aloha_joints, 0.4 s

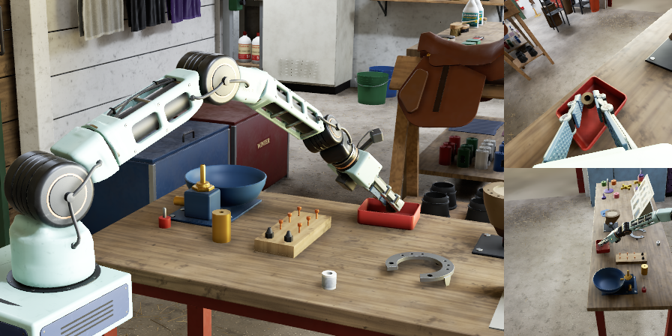R joints 14 62 -1 60 -33 12 -141, 852 -245 870, 69 -30 -66, -40 -92 -1, 26. Torso joints 298. Base. Camera -882 -935 1470, 82 50 -27, 52 -85 1
[0.246, 1.084, -0.010, 1.042, -0.573, 0.206, -2.458, 0.19, 0.298, 0.000, 0.000, 0.000]

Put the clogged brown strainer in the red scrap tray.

[0.226, 1.117, -0.044, 1.039, -0.577, 0.175, -2.426, 0.16, 0.298, 0.000, 0.000, 0.000]
